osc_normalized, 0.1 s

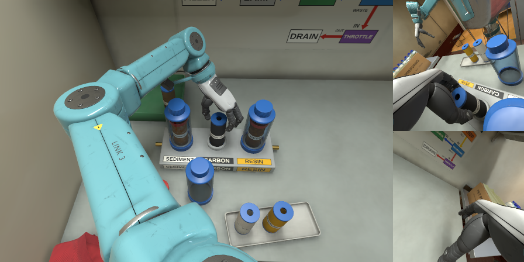R 460 -105 258, 0 0 -100, 100 0 0, 96, tips 15 -12 123, 21 106 124, 4 106 125. L 436 427 151, 0 0 -100, 0 100 0, 53, tips 16 -13 125, 21 -81 126, 4 -80 125. Base. Camera 71 256 671, 48 32 -82, 53 -85 -2

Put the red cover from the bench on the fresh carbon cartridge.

[0.000, 0.000, 0.000, 0.000, 0.000, 0.000, -1.00, 0.000, 0.000, 0.000, 0.000, 0.000, 0.000, 0.000, 0.000, 0.000, 0.000, 0.000, 0.006, 0.000, 0.000, 0.000, -0.16, -0.001, 0.007, 0.000, 0.000, 0.000, 0.000, 0.000, -0.011, 0.000, 0.000, 0.000, 0.000]
